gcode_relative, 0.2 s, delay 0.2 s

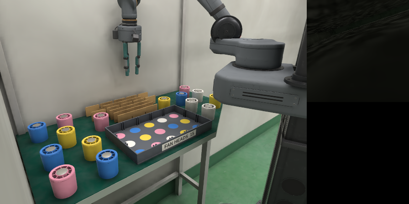R 577 2 184, 7 -4 -100, 7 -100 4, 41. Base. Camera 10 747 389, 48 -80 -36, -86 -51 -1

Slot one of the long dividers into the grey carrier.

G91 G1 X11.1 Y11.3 Z-27.0 A-0.2 B-1.0 C1.1 S23.0
